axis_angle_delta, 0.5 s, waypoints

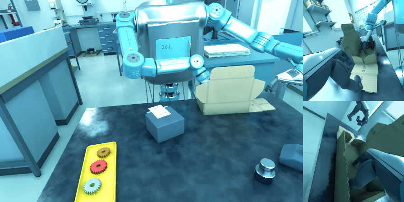R 409 132 17, 0 1 -100, 69 72 0, 37, tips 15 11 124, 15 82 125, 7 44 74. L 458 363 67, -26 -43 -86, -44 85 -29, 27, tips 16 -17 110, 17 -74 107, 6 -44 74. Base. Camera 1129 -250 477, -87 9 -48, 15 99 -8

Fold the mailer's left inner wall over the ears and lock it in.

right position: -0.1 -0.2 -1.2; rotation: -0.86 0.50 0.12 0.6; gripper: 4.0; thumb: 0.0 0.0 0.0; index: 0.1 0.6 0.0; middle: 0.0 0.0 0.0
left position: 0.3 0.2 -1.8; rotation: 0.40 -0.56 -0.73 21.3; gripper: 2.4; thumb: 0.0 -0.2 -0.4; index: -0.1 -0.1 0.1; middle: 0.0 0.0 0.0
base: 0.0 0.0 0.0
